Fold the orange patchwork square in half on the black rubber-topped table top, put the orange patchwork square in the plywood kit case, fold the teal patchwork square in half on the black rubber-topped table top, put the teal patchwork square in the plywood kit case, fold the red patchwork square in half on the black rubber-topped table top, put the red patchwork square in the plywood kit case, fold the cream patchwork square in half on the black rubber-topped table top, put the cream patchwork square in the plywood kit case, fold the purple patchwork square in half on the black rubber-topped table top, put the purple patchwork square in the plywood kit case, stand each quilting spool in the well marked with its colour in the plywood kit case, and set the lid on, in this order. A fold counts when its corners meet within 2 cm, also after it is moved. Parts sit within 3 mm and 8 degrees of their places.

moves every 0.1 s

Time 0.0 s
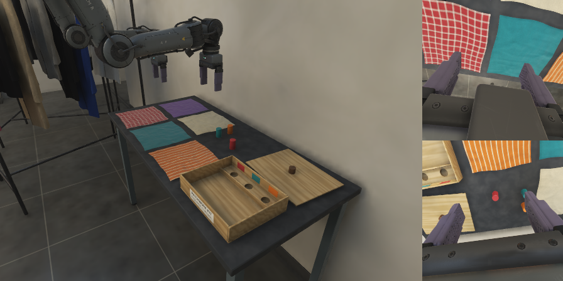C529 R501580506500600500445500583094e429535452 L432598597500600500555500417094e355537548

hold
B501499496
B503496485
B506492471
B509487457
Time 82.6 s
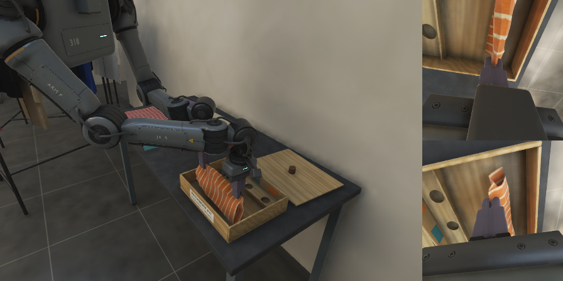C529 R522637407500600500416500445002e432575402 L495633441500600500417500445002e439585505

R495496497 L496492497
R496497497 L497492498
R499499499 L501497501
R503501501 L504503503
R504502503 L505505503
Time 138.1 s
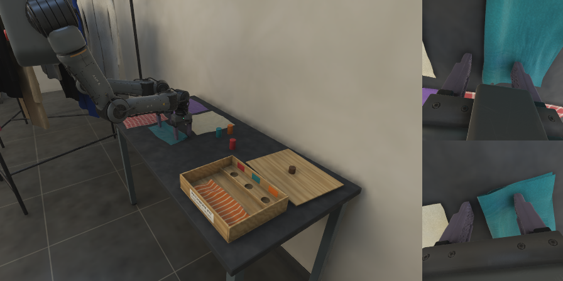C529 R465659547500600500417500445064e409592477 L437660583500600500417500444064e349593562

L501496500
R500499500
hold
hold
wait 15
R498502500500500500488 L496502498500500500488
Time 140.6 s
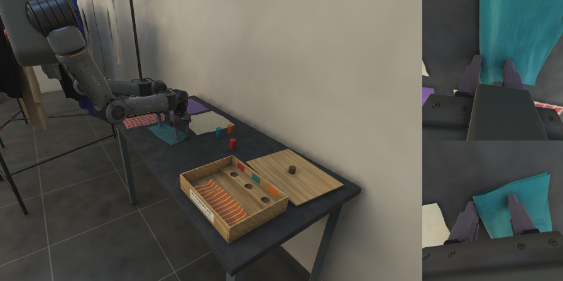C529 R463660546500600500417500445040e408593475 L434660581500600500417500444036e346594562

R500500500
R500500500500500500482 L500500500500500501482
R499500499 L499500500
hold
hold
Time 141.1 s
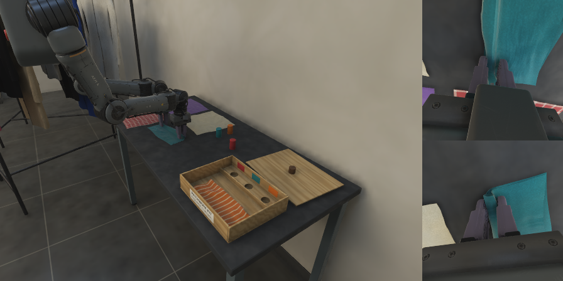C529 R463660546500600500417500445018e407593475 L434660581500600500417500444018e346594562

R500500500500500500491 L500500500500500500482
R500500500500500500491 L500500500
R500500500500500500494
R499501500500500500494
R499501500500500500494
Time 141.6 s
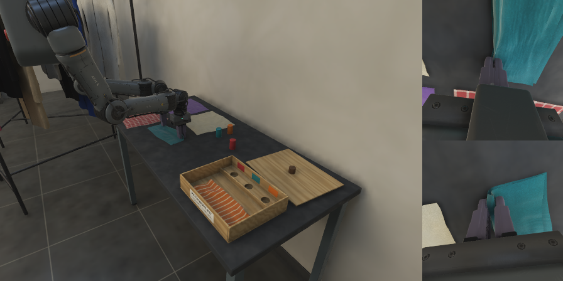C529 R463660546500600500417500445012e407593475 L434660581500600500417500444002e346594562

hold
hold
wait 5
R499496499 L499496499
R499492499 L498492499
R499491499 L498490499
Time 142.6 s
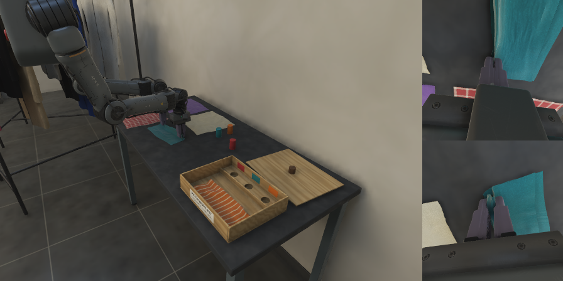C529 R463658546500600500417500445012e407593475 L434658581500600500417500444002e346594562

R499490499 L499490499
R498489498 L499489499
R497489498 L497489498
R496489498 L495489497
R496489497 L495490497
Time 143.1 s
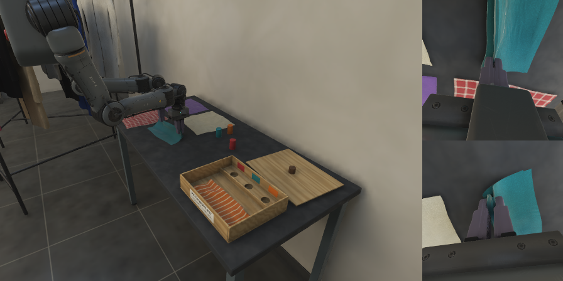C529 R461651545500600500417501445012e405594473 L432651580500600500417500444002e344595561

R497493498 L498494498
hold
hold
hold
R503504502 L502503502
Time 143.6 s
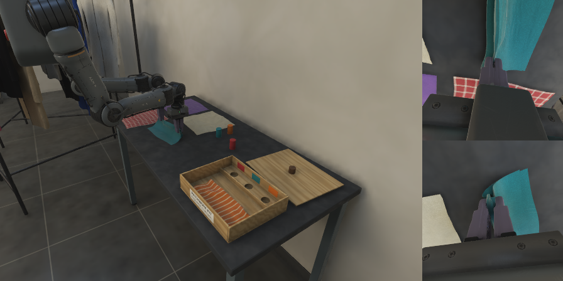C529 R461650544500600500417500445012e404594473 L432651580500600500417500444002e343595561

R505507503500500500510 L505506503500500500518
R506507504500500500508 L506507504
R506507504500500500528 L506508504500500499538
R507506504 L506506504
R507504505500500500531 L507504505500500500540
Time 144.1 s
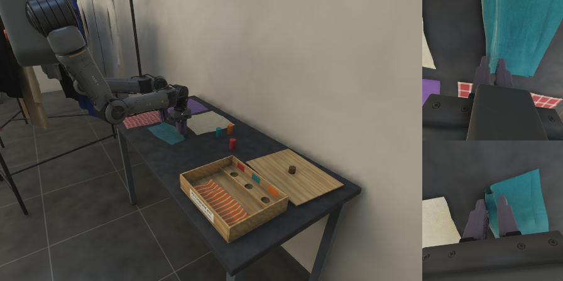C529 R464654547500600500417500445020e407593476 L435654582500600500417500444020e346594562

R508502506 L508502506500501500537
R508501505500500500532 L508501505500501500525
R507501504 L507501504
R505500503 L506500503
R504500503 L504500503
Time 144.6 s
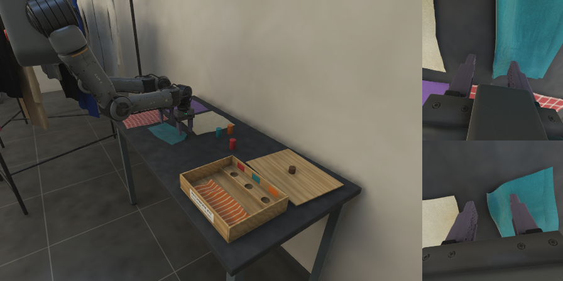C529 R468655549500600500417500445052e411591479 L439655584500600500416500445052e351593563

R502500502 L502500502
hold
hold
R500503500500498500506 L499503500500497500505
R499506501500496500513 L498505500500495500512
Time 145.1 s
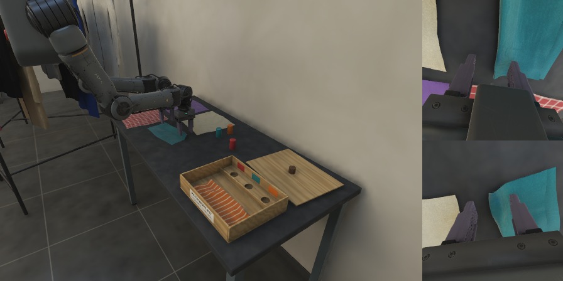C529 R468656550500600500418500443052e411590480 L439656585500600500418500443052e351592563

R499507501500495500500 L497507499500495500500
R498508501500494500518 L497508499500494500518
R499507501500494500500 L497508500500494500500
R499506501500495500500 L498506500500496500500
R500506501 L499505500500498500500
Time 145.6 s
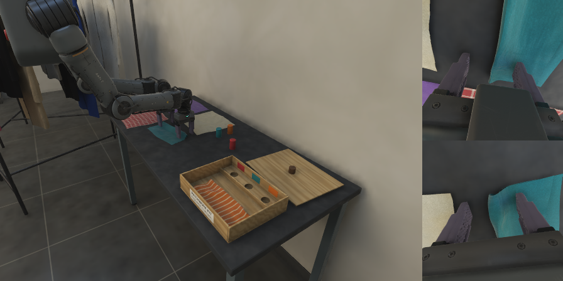C529 R467660550500600500424500435070e412590480 L438659585500600500424500435070e350593563

R500505500 L500505500500499500500
R500504500 L500505500
R500504500 L500504500
R499502499 L499502499
R497502497 L497501497
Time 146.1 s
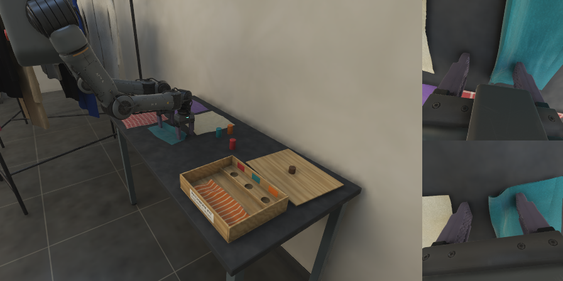C529 R467661550500600500424500435069e413590480 L437661584500600500424500435070e351593563

R495502495 L495501495
R493502494 L493502494
R492502493 L492502494
R492502493 L492501494
R492502493 L492501494
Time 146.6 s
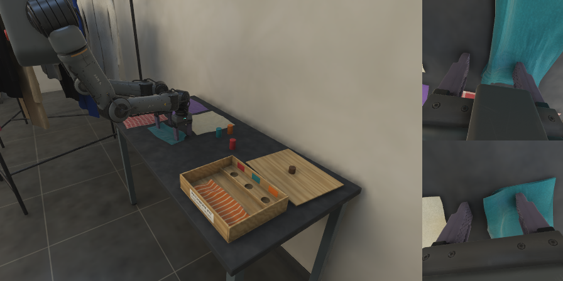C529 R464661548500600500424500435069e410592477 L434661582500600500424500435070e347594561

R492502493 L493502494
R493502493 L493501495
R493502494 L493501495
R493502494 L494502495
R495502495 L495501496
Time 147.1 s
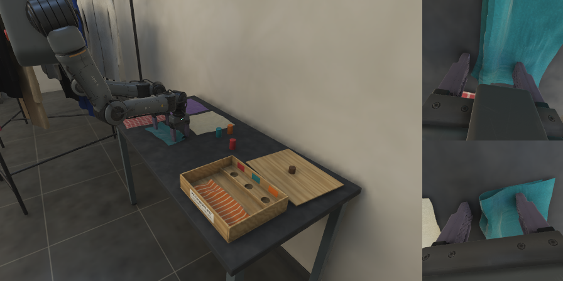C529 R461661545500600500424500435069e407593474 L432661579500600500424500435070e344595560

R497499497 L497499498
R498497498 L499496499
R500495500 L501494500
R501494501 L502494501
R501496501 L501496501
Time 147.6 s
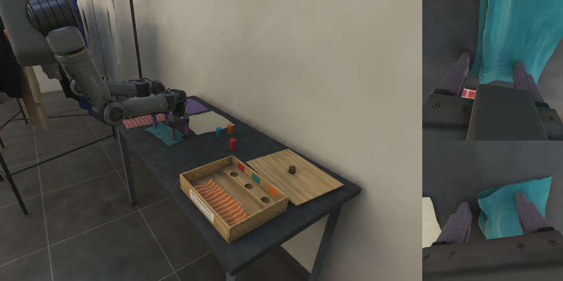C529 R461659545500600500424500435070e406594473 L431659579500600500424500435070e343595560

hold
L500500500
hold
hold
hold
R501501502500500500485 L501501502500500500485
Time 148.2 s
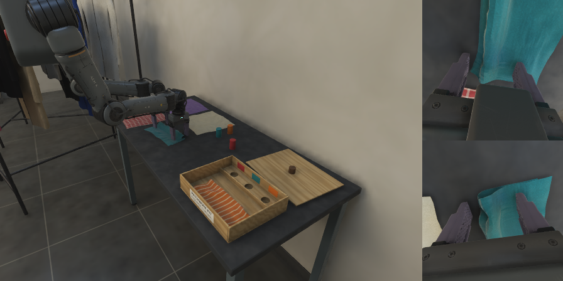C529 R461659545500600500424500435070e406594474 L431659579500600500424500435070e343595560

R502501504500500500475 L502502504500500500475
R502501504
R501502501 L501501501
hold
hold
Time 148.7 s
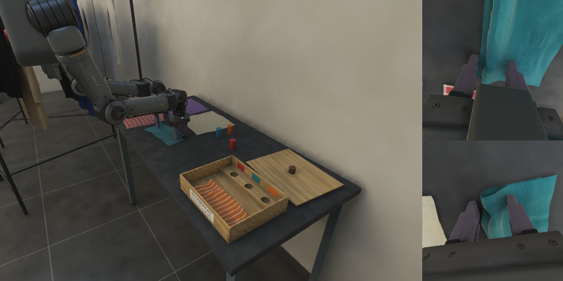C529 R462660546500600500424500435045e407593475 L432659580500600500424500435045e344595561

R500500500500500500460 L500500501500500500460
R500500501500500500460 L500500501500500500460
R500500500500500500469 L500500500500500500469
hold
hold
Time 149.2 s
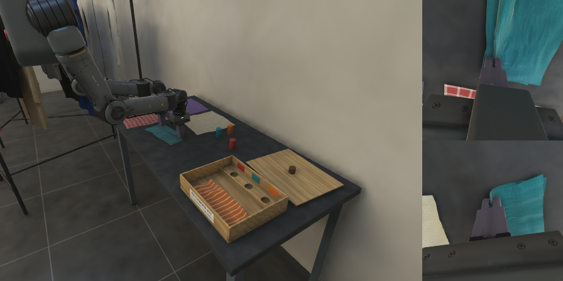C529 R462659546500600500424500435003e407593475 L432659580500600500424500435002e344595561

hold
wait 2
L501500502
R499500500 L503500504
L505499506
R499499501 L505499507
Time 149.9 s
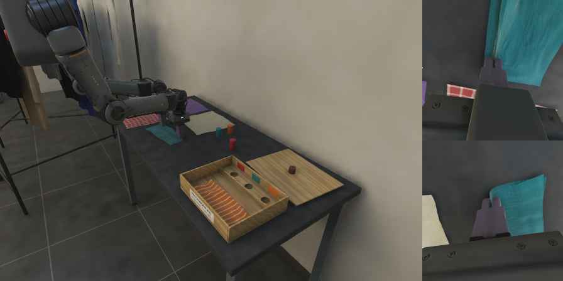C529 R462659546500600500424500435003e407593475 L433659582500600500424500435002e346594561

L505498507
R501499501500500500518 L505498506500500500518
R503498502 L505498504
R505497503500500500533 L505497504500500500534
R506495504 L506495505
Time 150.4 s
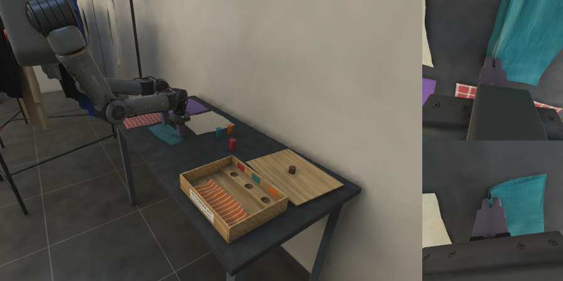C529 R462658547500600500424500435002e408593476 L436658585500600499424500435006e349593563

R506493504500500500540 L506493504501500500536
R505491503 L505491503
R503489502 L503489502500500500500
R500486501 L500486500
R497486498 L497486498
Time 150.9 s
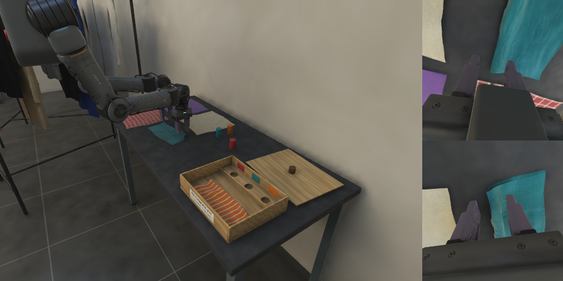C529 R465653549500600500424500435042e409592477 L438652586500600500424500435042e350593564

R492491494 L491491493
R488496491 L485496488
R485499489 L483499486
R486499489 L483500486
R487501490 L485502487
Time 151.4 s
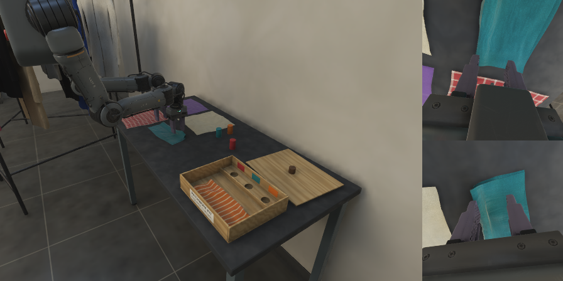C529 R458650544500600500424500435042e403594472 L431650580500600500424500435042e342595561

R487504491 L485504488
R486506490 L483506486
R484507488 L482507485
R485507488 L483507485
R488505490 L485506488
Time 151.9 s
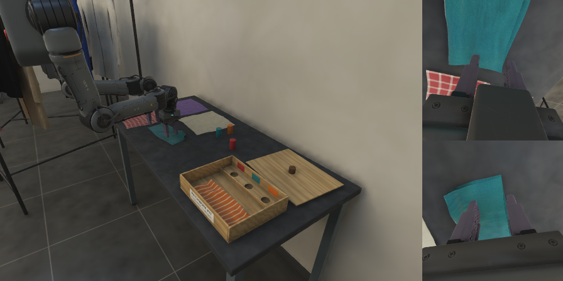C529 R450653538500600500424500435042e397597465 L422653573500600500424500435042e332597559

R494503496 L492503494
R498501500
hold
L500500500
hold
